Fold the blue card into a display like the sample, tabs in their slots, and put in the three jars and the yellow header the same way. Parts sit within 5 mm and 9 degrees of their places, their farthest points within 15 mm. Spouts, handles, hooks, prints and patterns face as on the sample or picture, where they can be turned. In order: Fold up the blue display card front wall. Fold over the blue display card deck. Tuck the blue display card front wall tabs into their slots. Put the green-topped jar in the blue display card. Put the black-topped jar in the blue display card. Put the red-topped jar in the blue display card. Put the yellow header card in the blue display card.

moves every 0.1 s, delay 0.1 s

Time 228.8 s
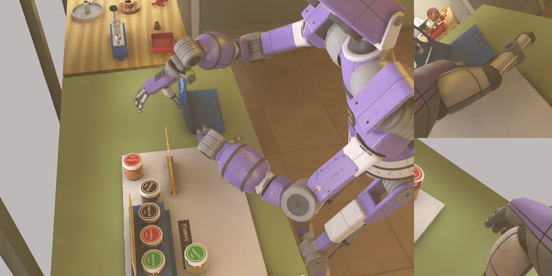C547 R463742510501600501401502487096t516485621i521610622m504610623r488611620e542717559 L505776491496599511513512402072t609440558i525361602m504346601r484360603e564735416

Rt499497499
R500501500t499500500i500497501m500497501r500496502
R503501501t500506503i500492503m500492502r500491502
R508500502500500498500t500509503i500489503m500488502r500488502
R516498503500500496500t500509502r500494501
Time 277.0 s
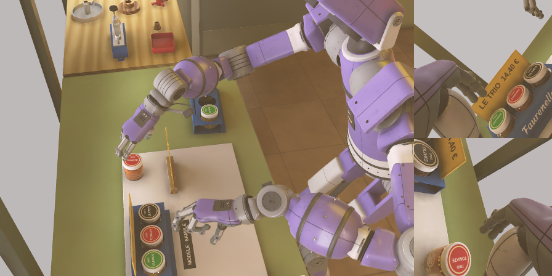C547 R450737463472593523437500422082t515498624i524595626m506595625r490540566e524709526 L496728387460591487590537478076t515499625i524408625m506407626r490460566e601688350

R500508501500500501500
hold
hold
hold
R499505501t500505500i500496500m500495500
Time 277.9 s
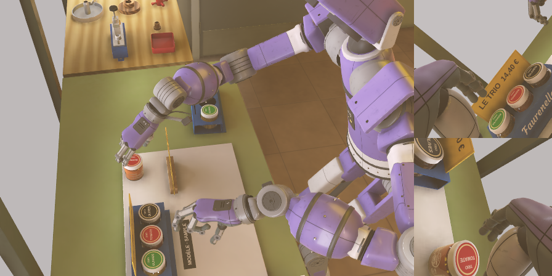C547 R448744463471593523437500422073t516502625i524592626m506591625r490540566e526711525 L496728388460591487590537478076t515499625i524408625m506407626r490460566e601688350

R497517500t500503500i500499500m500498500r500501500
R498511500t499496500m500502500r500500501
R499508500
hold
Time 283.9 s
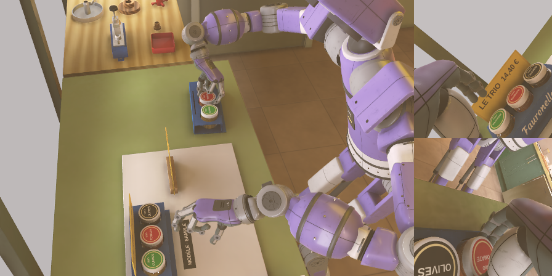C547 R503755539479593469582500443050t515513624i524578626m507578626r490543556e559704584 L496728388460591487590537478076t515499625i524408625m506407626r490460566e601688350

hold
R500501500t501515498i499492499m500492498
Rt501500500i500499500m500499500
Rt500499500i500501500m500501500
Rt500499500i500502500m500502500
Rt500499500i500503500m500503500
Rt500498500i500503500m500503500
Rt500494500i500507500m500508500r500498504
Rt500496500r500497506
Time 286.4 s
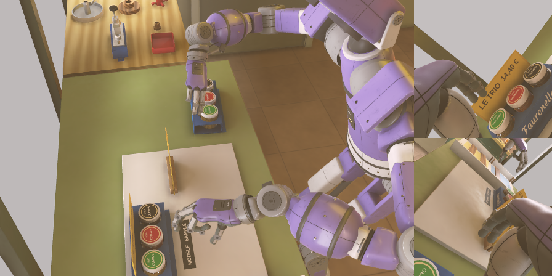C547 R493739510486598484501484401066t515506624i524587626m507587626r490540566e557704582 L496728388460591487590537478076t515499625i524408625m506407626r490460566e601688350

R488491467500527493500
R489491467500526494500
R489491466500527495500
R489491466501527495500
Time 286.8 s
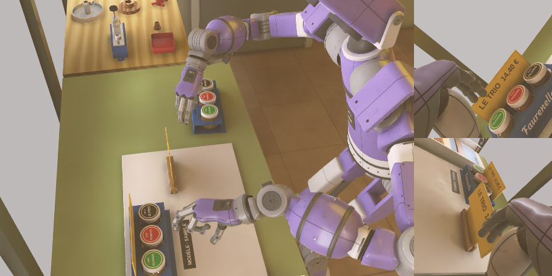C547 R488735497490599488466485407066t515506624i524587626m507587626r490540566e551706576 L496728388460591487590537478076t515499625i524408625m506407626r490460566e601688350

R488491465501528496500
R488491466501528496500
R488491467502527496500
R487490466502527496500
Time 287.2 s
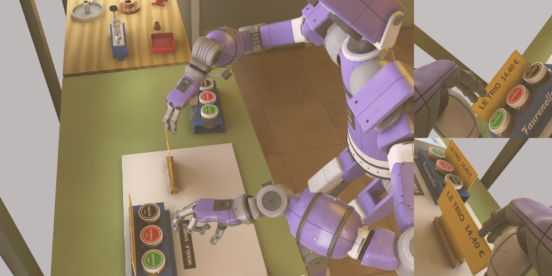C547 R483731481493600493428491431066t515506624i524587626m507587626r490540566e541711564 L496728388460591487590537478076t515499625i524408625m506407626r490460566e601688350

R487491466502527496500
R488491467502527497500
R489493468502526497500
R490497471502523497500
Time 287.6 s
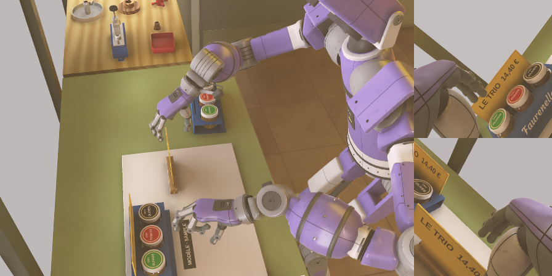C547 R477727467497600498407497464066t515506624i524587626m507587626r490540566e530712542 L496728388460591487590537478076t515499625i524408625m506407626r490460566e601688350

R493504478501517497500
R497511489501509499500
R499513499
R500507501
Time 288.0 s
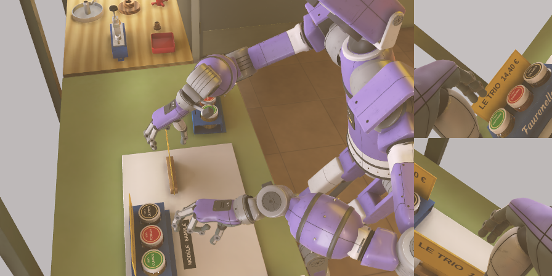C547 R475730460500600500401500484066t515506624i524587626m507587626r490540566e526711527 L496728388460591487590537478076t515499625i524408625m506407626r490460566e601688350

hold
hold
hold
R500502500t500505500i500495500m500494500
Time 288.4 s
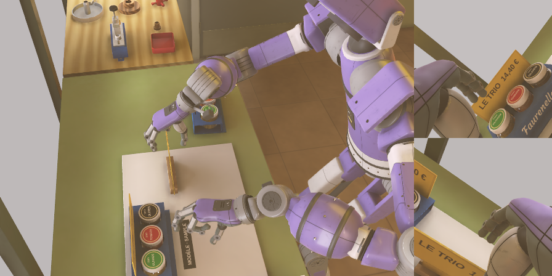C547 R475731460500600500401500484066t515506624i524587626m507587626r490540566e527712528 L496728388460591487590537478076t515499625i524408625m506407626r490460566e601688350

R500504500t500511500i500489500m500489500
R500506500t500512500i500489500m500488500
R500508500499499500500t500511500i500488500m500487500
R500511500t500510500i500487500m500487500
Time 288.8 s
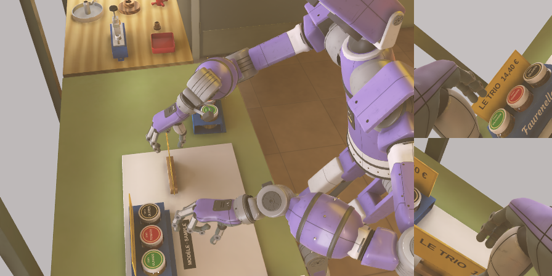C547 R475732460500600500401500484045t515517625i524577626m507576626r490540566e527713528 L496728388460591487590537478076t515499625i524408625m506407626r490460566e601688350

R500511500t500510500i500488500m500492500
R500512500t500509500i499493500m500494500
R500512500t501504499i499496499m500496499
R500511500t502516495i498490497m499489496r500500498
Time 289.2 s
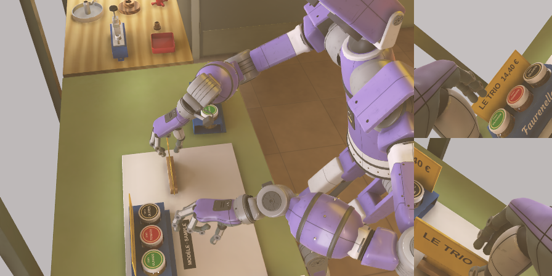C547 R475737460500600499401500483023t515527625i524564626m507566626r490540566e529715529 L496728388460591487590537478076t515499625i524408625m506407626r490460566e601688350

R500509500t500501500i500499500m500499500r500499500
R500507500t500509498i500496499m500496499r500500499e500500502
R500504500t499494502i501505501m500505502r500500501
hold
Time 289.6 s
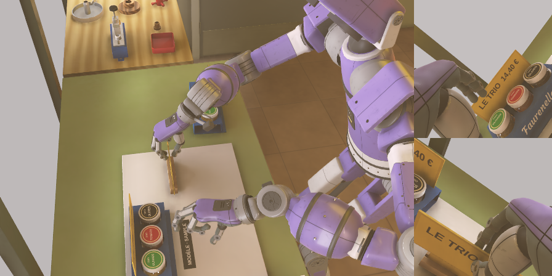C547 R475741460500600499401500483011t516534623i523560625m506560624r490540565e530716529 L496728388460591487590537478076t515499625i524408625m506407626r490460566e601688350

R500501500
hold
hold
Rt500502500i500498500m500497500
Rt500504500i500496500m500495500
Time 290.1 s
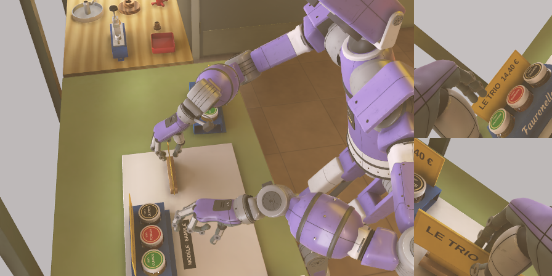C547 R475741460500600499401500483018t515530624i524563625m506563625r490540566e530716530 L496728388460591487590537478076t515499625i524408625m506407626r490460566e601688350

Rt500504500m500495500
Rt500504500i500496500m500495499
Rt500504500i500496500m500495499
Ri500496500m500495500
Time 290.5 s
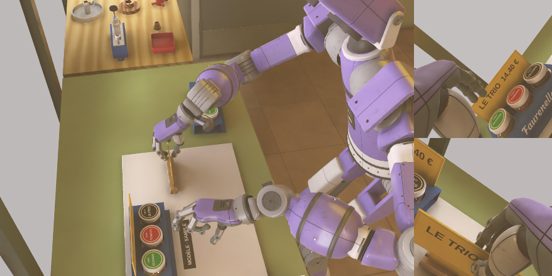C547 R475741460500600499401500483008t515535624i524559625m506557625r490540566e530716530 L496728388460591487590537478076t515499625i524408625m506407626r490460566e601688350

Rt500504500i500496500m500496500
Rt500504500i500496500m500496500
Rt500499500i500496500m501500500
Rt500503499i500499500m500499499
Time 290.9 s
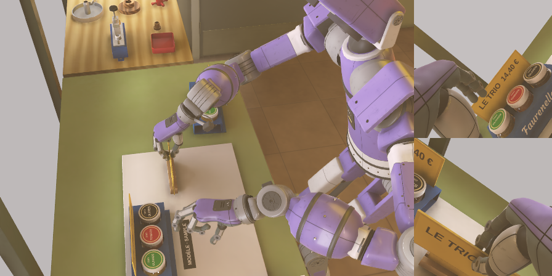C547 R475741460500600499401500483001t515538625i524554625m506553626r490540566e530716530 L496728388460591487590537478076t515499625i524408625m506407626r490460566e601688350

Rt501510496i499497498m500496497r500500498
Rt502517494i498495497m499493496r500500497
Rt502517493i498493497m499492496
Rt501516494r500500497
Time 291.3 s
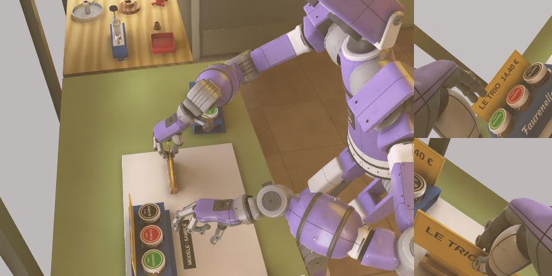C547 R475741460500600499401500483000t515540624i523553625m506553625r490540564e530716530 L496728388460591487590537478076t515499625i524408625m506407626r490460566e601688350

Rr500500497
hold
Rr500501497
hold
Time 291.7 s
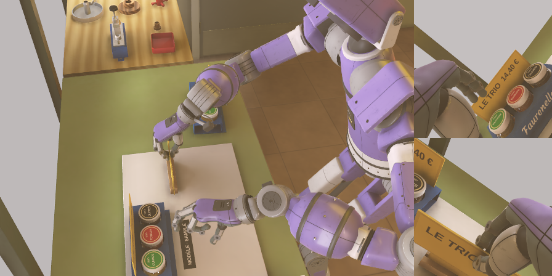C547 R475741460500600499401500483000t515540623i523553625m506553625r490540561e530716530 L496728388460591487590537478076t515499625i524408625m506407626r490460566e601688350

hold
Rr500501497
hold
hold
R500499500
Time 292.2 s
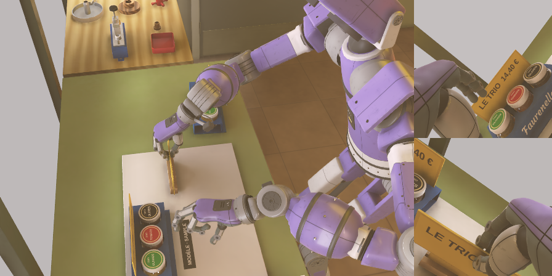C547 R475741460500600499401500483000t515540623i523553625m506553625r490542557e530716530 L496728388460591487590537478076t515499625i524408625m506407626r490460566e601688350

R500496500
R500492500
R500486500
R500481503
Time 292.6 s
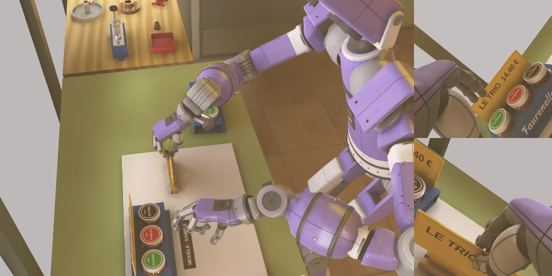C547 R475740460500600499401500483000t515540623i523553625m506553625r490542556e530716529 L496728388460591487590537478076t515499625i524408625m506407626r490460566e601688350

R503482519500501500500
R506486537
R509490550500501500500
R510491553500501500500
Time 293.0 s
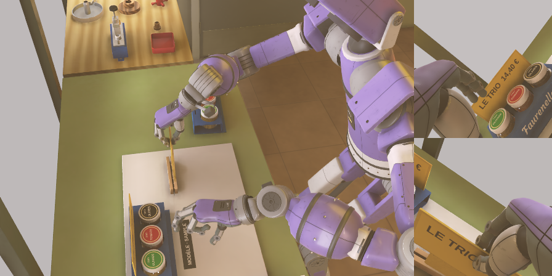C547 R476733468500600499401500484000t515540623i523553625m506553625r490542556e530714536 L496729387460591487590537478076t515499625i524408625m506407626r490460566e601688350

R510492556501502499500e515495549
R509492554e517491548
R509491554500501500500
R510491555500501500500
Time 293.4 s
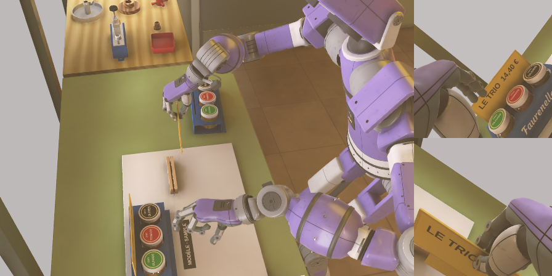C547 R480729491500600500401500486000t515540623i523553625m506553625r490542556e536713555 L496729388460591487590537478076t515499625i524408625m506407626r490460566e601688350

R510492555500501499500
R509492555500502499500
R509492555
R509493553500501500500
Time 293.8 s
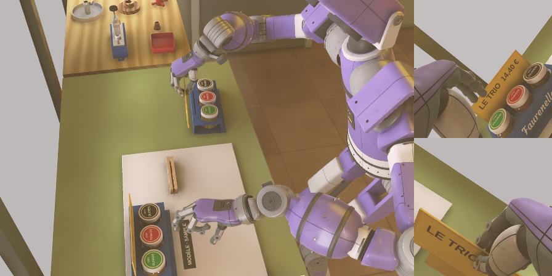C547 R485725514500600499401500488000t515540623i523553625m506553625r490542556e549706575 L496728388460591487590537478076t515499625i524408625m506407626r490460566e601688350

R509496550
R508502540501501500500e532466529
R504509524
R501513508
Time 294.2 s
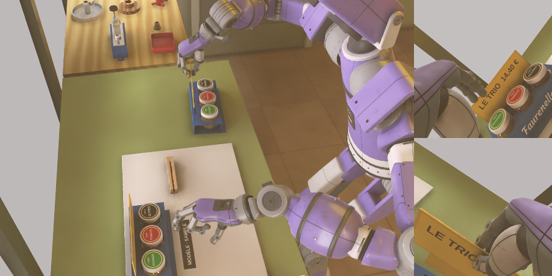C547 R489724533500600499401500489000t515540623i523553625m506553625r490542556e565693591 L496728388460591487590537478076t515499625i524408625m506407626r490460566e601688350

R499510500
R500504500
R500501500
hold
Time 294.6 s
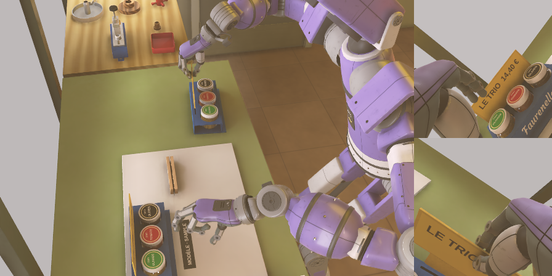C547 R489728537500600500401500489000t515540623i523553625m506553625r490542556e567692592 L496728388460591487590537478076t515499625i524408625m506407626r490460566e601688350

Rt500514495r500501500
R500501500
R501503500500499501500
R502507499500498503500
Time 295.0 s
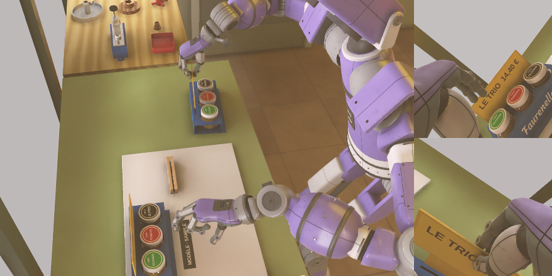C547 R489728537500600500401500490000t515540624i523553625m506553625r490543556e567692592 L496728388460591487590537478076t515499625i524408625m506407626r490460566e601688350

R503509499501498503500
R502507499501498503500
R501505500
R501503500
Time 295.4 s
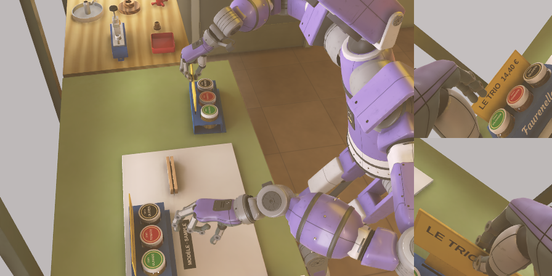C547 R490731537495600501401495486000t515540624i523553625m506553625r490543556e569691593 L496728388460591487590537478076t515499625i524408625m506407626r490460566e601688350

hold
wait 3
R500501500
R501502500
R501504500501500500500
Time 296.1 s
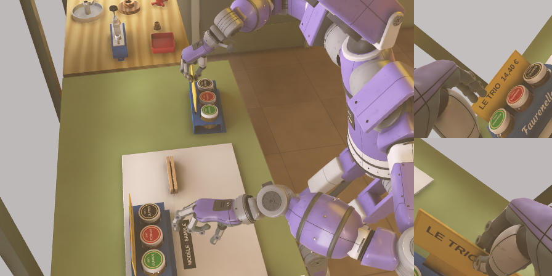C547 R490732537495600501401495486000t515540624i523553625m506553625r490543556e570691593 L496728388460591487590537478076t515499625i524408625m506407626r490460566e601688350

R501504500
R500504499
R500504500
R500504500
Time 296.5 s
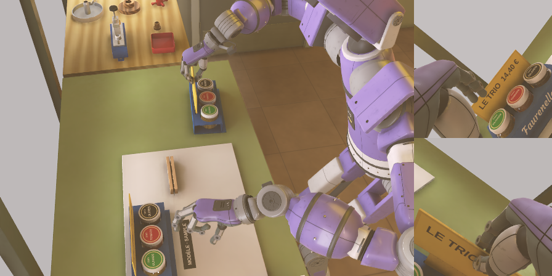C547 R491733537495600502401496486000t515540624i523553625m506553625r490543556e570691593 L496728388460591487590537478076t515499625i524408625m506407626r490460566e601688350

R500504500
R500504499
Rt501515494m500494497
hold
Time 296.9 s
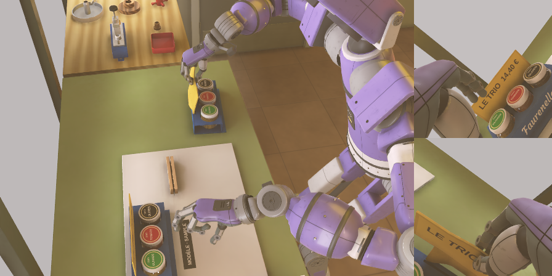C547 R490734537495600502401495486000t515539624i523553625m506552624r490543556e570692593 L496728388460591487590537478076t515499625i524408625m506407626r490460566e601688350

hold
R500499500
R500497500
R499493500
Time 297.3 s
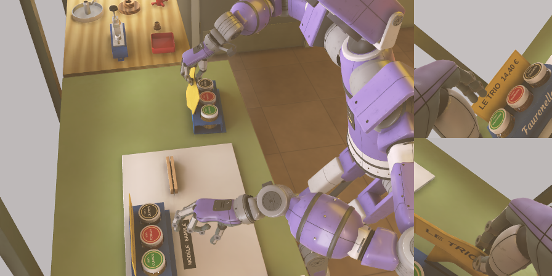C547 R490734537495600502401495486000t515539624i523553625m507552624r490543556e570692593 L496728388460591487590537478076t515499625i524408625m506407626r490460566e601688350

R499490499
R498491500
R499494500
R499497500
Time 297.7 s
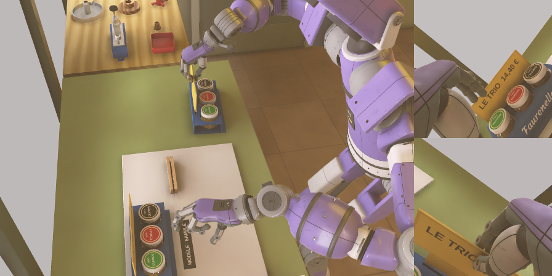C547 R490731536495600502401495486000t515540624i523553625m507553625r490543556e569691593 L496728388460591487590537478076t515499625i524408625m506407626r490460566e601688350

hold
hold
R501503500500501499500
R501505500501502498500
